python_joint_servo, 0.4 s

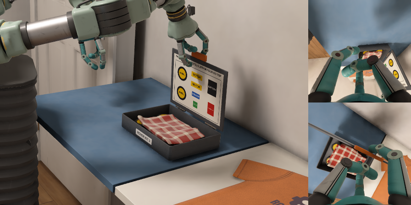R joints 107 19 -97 66 -113 85 -84, 702 -100 1040, 44 13 -89, 28 -96 0, 43, tips 0 29 102, 27 16 147, -26 15 147. L joints 108 44 -101 124 -109 77 104, 447 118 952, 19 -29 -94, 71 70 -7, 28, tips 0 -28 103, 7 -4 147, -26 -15 147. Torso joints 293. Base. Camera 94 -1545 1494, 30 88 -37, 95 -30 6
right.servo_j([1.874, 0.337, -1.701, 1.143, -1.971, 1.482, -1.460])
right.gripper.move(0.043)
right.move_thumb(0.000, 0.029, 0.102)
right.move_index(0.027, 0.016, 0.147)
right.move_middle(-0.026, 0.015, 0.147)
left.servo_j([1.885, 0.771, -1.768, 2.171, -1.900, 1.345, 1.820])
left.gripper.move(0.028)
left.move_thumb(0.000, -0.028, 0.103)
left.move_index(0.007, -0.004, 0.147)
left.move_middle(-0.026, -0.015, 0.147)
torso.move(0.293)
base.move(0.000, 0.000, 0.000)

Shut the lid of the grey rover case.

right.servo_j([1.834, 0.626, -1.631, 1.630, -1.998, 1.390, -1.243])
right.move_index(0.026, 0.015, 0.146)
right.move_middle(-0.026, 0.014, 0.147)
left.servo_j([1.895, 0.826, -1.767, 2.204, -1.875, 1.348, 1.747])
left.move_thumb(0.000, -0.028, 0.102)
